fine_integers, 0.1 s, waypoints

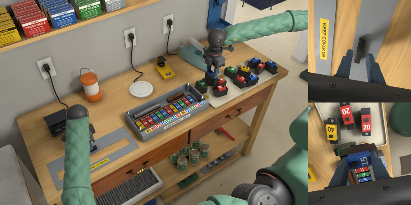R 670 -105 162, -1 -1 -100, -100 7 1, 41. L 714 588 53, 0 0 -100, 100 -4 0, 28. Base. Camera -67 719 1066, 59 -37 -72, -56 -83 -3
66981,-10504,16237,21380,-22895,-14,4117,71437,58797,5254,22597,21805,-52,2791,0,0,0

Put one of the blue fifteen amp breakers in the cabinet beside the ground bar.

67799,-6666,16289,20964,-23371,-43,3218,71360,58739,5346,22623,21753,30,2791,-3,3,4
